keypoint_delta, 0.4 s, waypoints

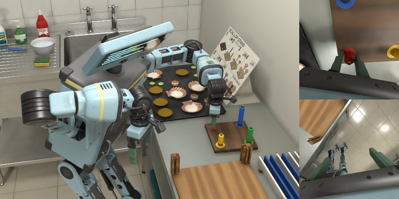R -42 902 1047, 0 100 0, -41 0 -91, 110. L 288 1148 1519, 0 100 -1, -17 -1 -98, 32. Base. Camera 2092, -1 55 83, 100 1 0

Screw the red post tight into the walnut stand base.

R500500500 L501500500544499514456499489 B500500500
